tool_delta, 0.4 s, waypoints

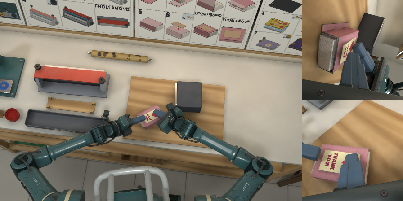R 27 1437 456, -57 63 52, 67 -1 74, 0. L -36 1425 426, 82 38 43, 33 -93 18, 0. Base. Camera 1496, 0 94 34, 100 0 0

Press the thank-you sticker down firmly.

R496501502500499500500 L498494535500500500501 B500500500
